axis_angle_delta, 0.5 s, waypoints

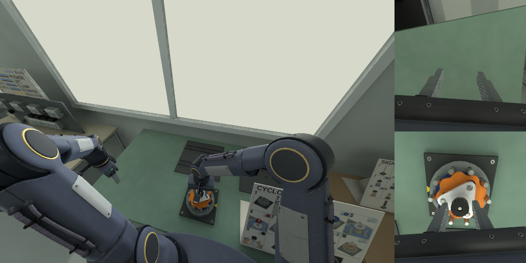R 344 82 113, 0 1 -100, -14 99 1, 42. L 278 500 181, 0 0 -100, 26 97 0, 60. Base. Camera 54 24 761, 73 19 -65, 25 -97 0

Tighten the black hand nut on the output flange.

right position: -0.1 0.0 -0.1; rotation: 0.00 -0.01 1.00 62.8
left position: 0.0 0.0 0.0
base: 0.0 0.0 0.0
